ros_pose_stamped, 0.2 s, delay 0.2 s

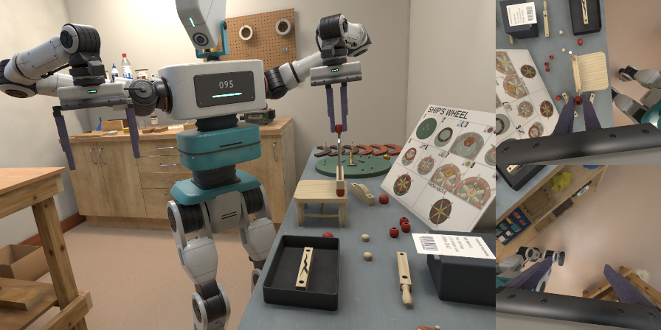R 285 -389 246, 0 0 -100, 0 -100 0, 128. L 425 198 243, 6 0 -100, -69 -72 -4, 19. Base. Camera 1090 -437 392, -86 44 -25, 48 87 -9
right_pose: {position: {x: 0.2849, y: -0.3893, z: 0.2458}, orientation: {x: 1.000, y: 0.000, z: 0.000, w: 0.000}}
right_gripper: {position: 0.1280}
left_pose: {position: {x: 0.4247, y: 0.1979, z: 0.2426}, orientation: {x: -0.926, y: 0.375, z: -0.029, w: 0.011}}
left_gripper: {position: 0.0189}
base: {forward: 0.0000, left: 0.0000, turn_left: 0.000}

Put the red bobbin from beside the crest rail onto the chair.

right_pose: {position: {x: 0.2849, y: -0.3892, z: 0.2458}, orientation: {x: 1.000, y: 0.000, z: 0.000, w: 0.000}}
left_pose: {position: {x: 0.4255, y: 0.1980, z: 0.1960}, orientation: {x: -0.927, y: 0.375, z: -0.005, w: 0.000}}
left_gripper: {position: 0.0000}
